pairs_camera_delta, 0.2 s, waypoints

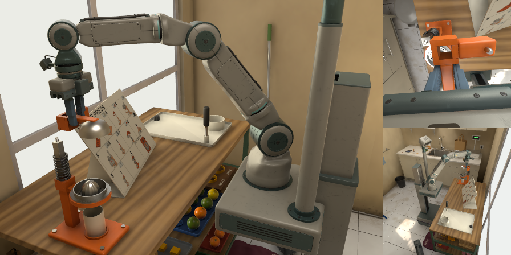R -311 -23 931, 2 92 39, 41 -36 84, 22. Base. Camera 702, -1 -92 -40

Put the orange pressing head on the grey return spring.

position x=-16 y=+17 z=-22 grip=-13 | base forward=+0 left=+0 turn_left=+0.0
